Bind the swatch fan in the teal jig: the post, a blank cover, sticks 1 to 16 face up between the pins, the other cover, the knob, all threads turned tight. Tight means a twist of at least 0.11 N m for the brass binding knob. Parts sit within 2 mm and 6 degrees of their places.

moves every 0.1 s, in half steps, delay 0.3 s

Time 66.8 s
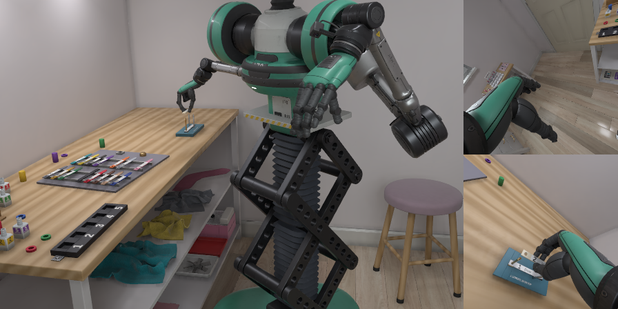C518 R446617774497600501404497529009t515534624i525557626m506558625r490543556l478542551e523568704 L538561479499600501579500561096t515512623i521394624m504394625r487393622l472396602e603578518

R502510498
R500514500
R500516500
R500514500
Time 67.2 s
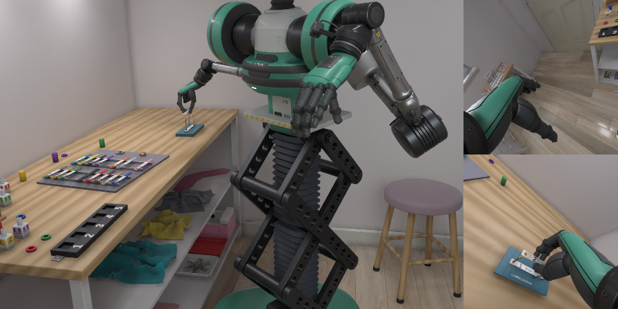C518 R446618774497600501403497526009t515534624i525557626m506558625r490543556l478542551e523569704 L538561479499600501579500561096t515512623i521394624m504394625r487393622l472396602e603578518

R500512500
R500508500
R498506500
R500504500
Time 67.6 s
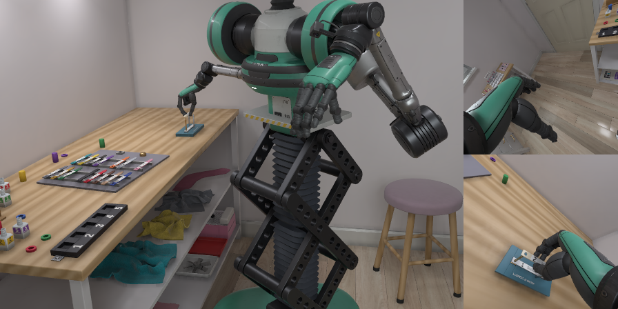C518 R446622774497600501403497526009t515534624i525557626m506558625r490543556l478542551e522570704 L538561479499600501579500561096t515512623i521394624m504394625r487393622l472396602e603578518

R500502500
hold
hold
R500502500t502519494m500493497
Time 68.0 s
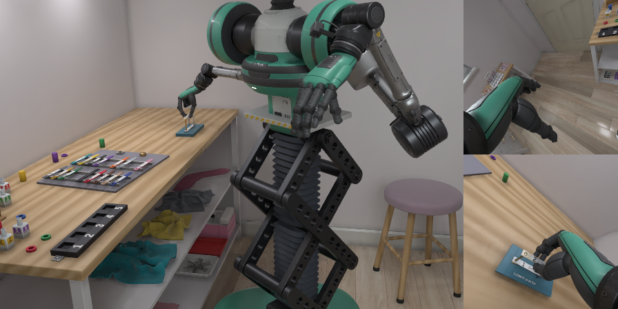C518 R446623774497600501403497525009t515534624i525557626m506558625r490543556l478542551e521570703 L538561479499600501579500561096t515512623i521394624m504394625r487393622l472396602e603578518

R500504500
R500506500
R500506500
R498506500
R498504500
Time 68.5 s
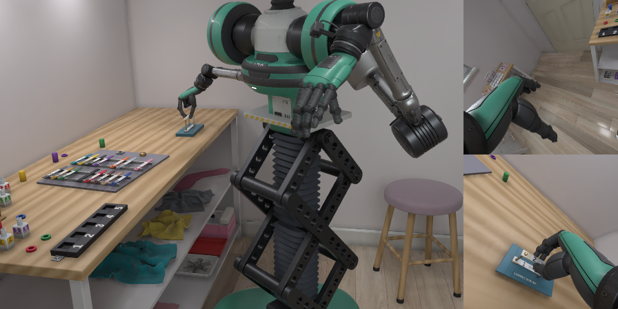C518 R446624774497600501403497526009t515534625i525558626m506559625r490543556l478542551e521571703 L538561479499600501579500561096t515512623i521394624m504394625r487393622l472396602e603578518

R500504500
R500504500
hold
hold
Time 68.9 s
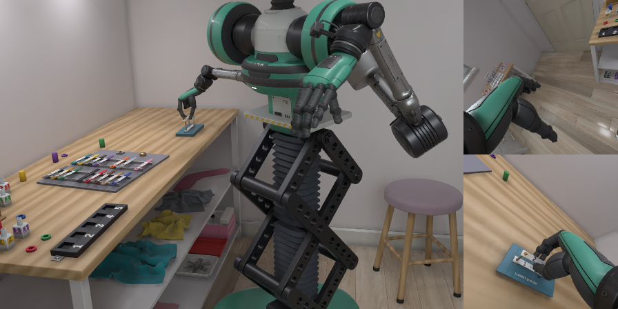C518 R446625774497600501403497526009t515534625i525558626m506558625r490543556l478542551e521571703 L538561479499600501579500561096t515512623i521394624m504394625r487393622l472396602e603578518

hold
R500504500502500500500
R500512498506500499500
R500522498510500497500
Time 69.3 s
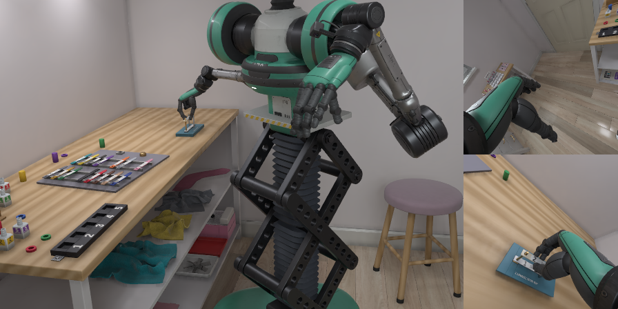C518 R446626774497600501403497526009t515534625i525558626m506558625r490543556l478542551e521571703 L538561479499600501579500561096t515512623i521394624m504394625r487393622l472396602e603578518

R498528498512500497500
R498530496514500497500
R500528496514500497500
R500522498512500497500
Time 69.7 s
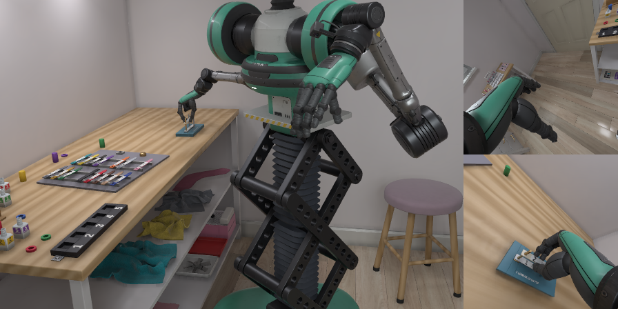C518 R446629774498600506403496526009t515534625i525558626m506558625r490543556l478542551e521572702 L538561479499600501579500561096t515512623i521394624m504394625r487393622l472396602e603578518

R500516498508500497500t501515495i498492497m500495498
Rt500505498i499497499m500498499
R500502500502498500500t500499500i500501500m500501500
Rt500499500i500501500m500501500
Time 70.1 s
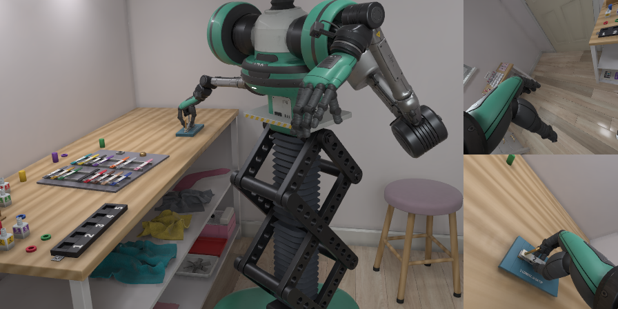C518 R446634774500599515403496525009t515534625i525558626m506558625r490543556l478542551e522575699 L538561479499600501579500561096t515512623i521394624m504394625r487393622l472396602e603578518

Rt500499500i500502500m500502500
Rt500498500i500502500m500502500
Rt500495500i500506500m500505500r500499501l500499501
Rt500497500m500504500r500499502l500500503
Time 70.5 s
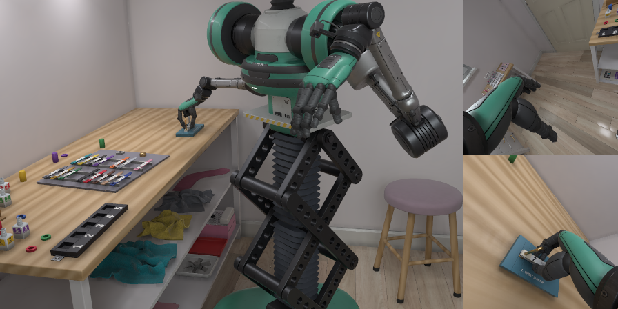C518 R446635774500599517403496524013t515532625i525559626m506560625r490543556l478542551e523575699 L538561479499600501579500561096t515512623i521394624m504394625r487393622l472396602e603578518

Ri499503500r500498506l500499504
R500488500t500502500i499499500m500499500r500499504l501498506
R500466500m500499500r500499506
R500446498r500499505l500499502
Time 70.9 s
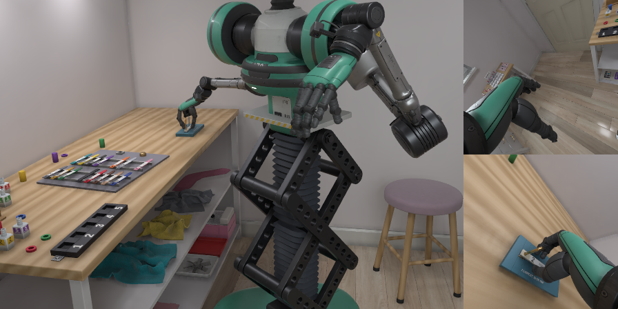C518 R446635774500599516403496524021t515528625i525565626m506564625r490542557l478542553e523575699 L538561479499600501579500561096t515512623i521394624m504394625r487393622l472396602e603578518

R497432492l500500502
R490432475r500500502
R480446450r500500501
R470468426498502500500
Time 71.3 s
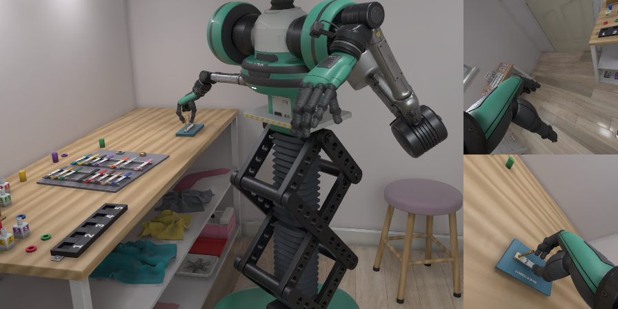C518 R446627773500599517403496524018t515530625i524563626m506564625r490540564l478540557e525573700 L538561479499600501579500561096t515512623i521394624m504394625r487393622l472396602e603578518

R460484411l501499501
R458494403496502500500
R457500399
R457500399496500502500
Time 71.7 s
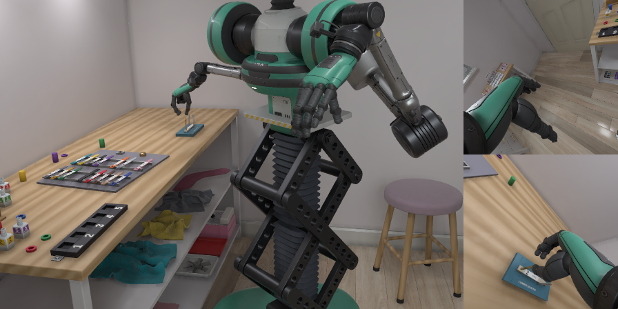C518 R441617761500599516403496525018t515530625i524563626m506564625r490540566l478540559e530572698 L538561479499600501579500561096t515512623i521394624m504394625r487393622l472396602e603578518

R459500399496502502500
R459500399494502501500
R459500399494502501500
R457500399496502500500
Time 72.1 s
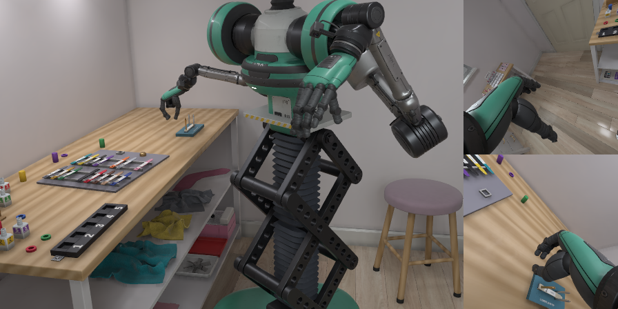C518 R432617740500599514404496526018t515530625i524563626m506564625r490540566l479539560e531576693 L538561479499600501579500561096t515512623i521394624m504394625r487393622l472396602e603578518

R457500399496502500500
R459500401496502500500
R461498401496502502500
R459498399496502502500e470512503
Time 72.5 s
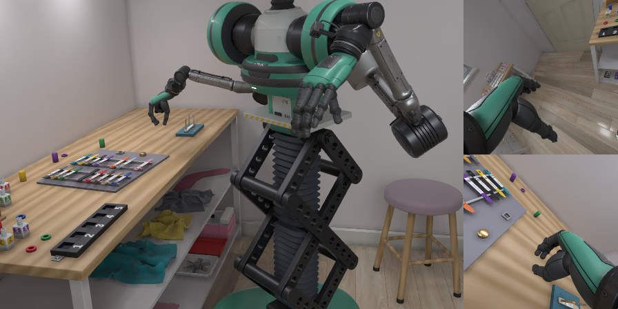C518 R423617718499599511404496529018t515530625i524563626m506564625r490540566l479539560e529582689 L538561479499600501579500561096t515512623i521394624m504394625r487393622l472396602e603578518

R459498399496502500500e467492531
R463502399494502501500e458498524
R463500399494502501500e451518496
R463500399496502500500e444530479
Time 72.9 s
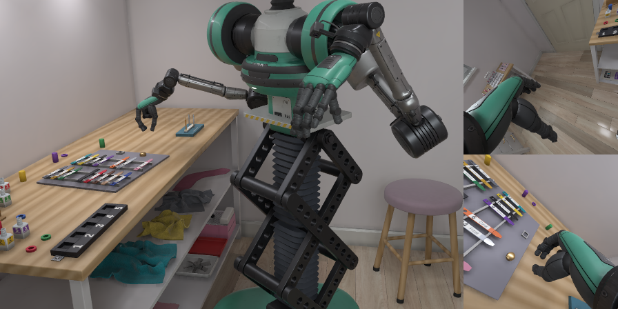C518 R415617696499600509405496530018t515530625i524563626m506564625r490540566l479539560e522587686 L538561478499600501579500561096t515512623i521394624m504394625r487393622l472396602e603578518

R465498397496502502500e441530473
R469500396496502502500e443528471
R471500396496502500500e443526465
R475504396496502500500e444522459
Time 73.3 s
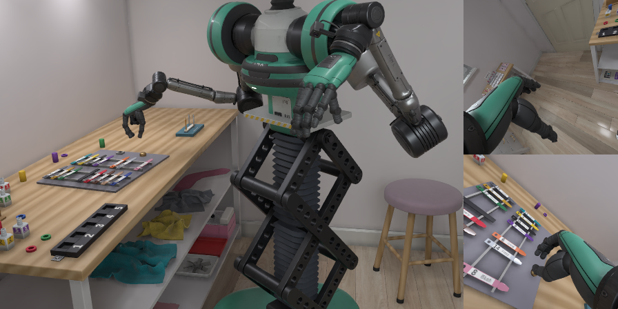C518 R407617675498600506405496532018t515530625i524563626m506564625r490540566l479539560e512589686 L538561479499600501579500561096t515512623i521394624m504394625r487393622l472396602e603578518

R479510395496502500500e450520456
R481518395
R479526397496502500500
R479532401
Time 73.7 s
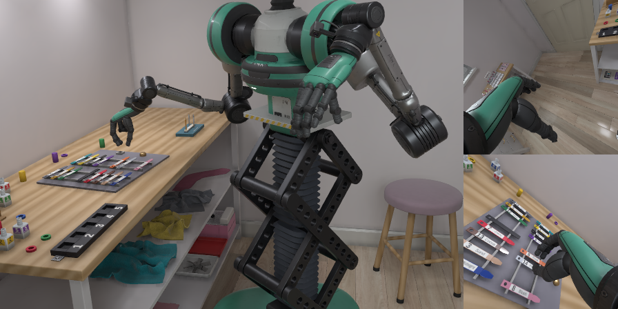C518 R401617652497600504406496534018t515530625i524563626m506564625r490540566l479539560e500595679 L538561479499600501579500561096t515512623i521394624m504394625r487393622l472396602e603578518

R482536411
R488534429
R492530455
R496524478
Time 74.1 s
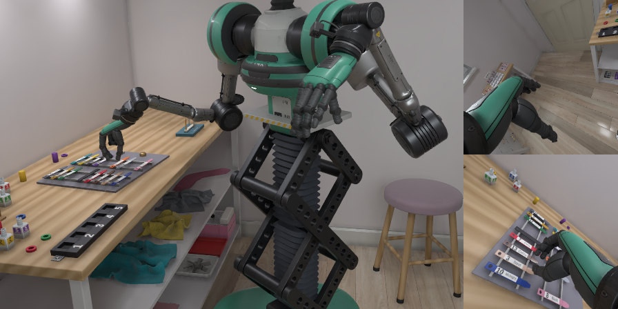C518 R397623630497600502406497535018t515530625i524563626m506564625r490540566l479539560e491599668 L538561479499600501579500561096t515512623i521394624m504394625r487393622l472396602e603578518

R499514494
R500508500
hold
hold
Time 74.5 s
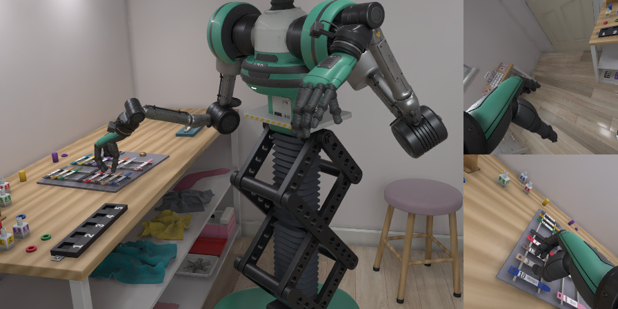C518 R395629622497600502406497535018t515530625i524563626m506564625r490540566l479539560e488600661 L538561478499600501579500561096t515512623i521394624m504394625r487393622l472396602e603578518

hold
R502510502
R502522502
R502530500
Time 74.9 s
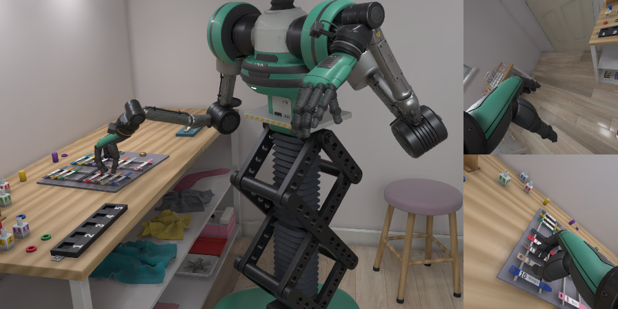C518 R395630622497600501406497535018t515530625i524563626m506564625r490540566l479539560e488600661 L538561479499600501579500561096t515512623i521394624m504394625r487393622l472396602e603578518

R500530500
R500522500
R500512500
hold
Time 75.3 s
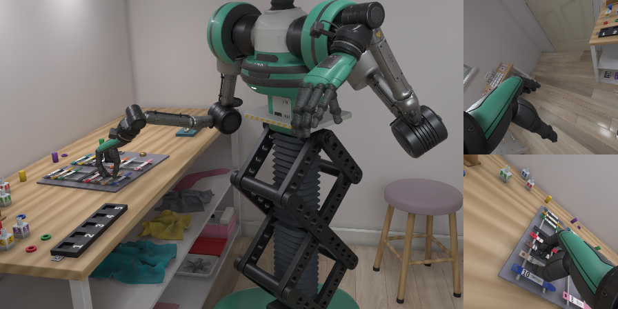C518 R395635622497600502406497535018t515530625i524563626m506564625r490540566l479539560e489600661 L538561479499600501579500561096t515512623i521394624m504394625r487393622l472396602e603578518

R500500500500498500500t500504500i500496500m500497500
Rt500506500i500494500m500495500
R500500500t500506500i500493500m500495500
Rt500502500m500495500
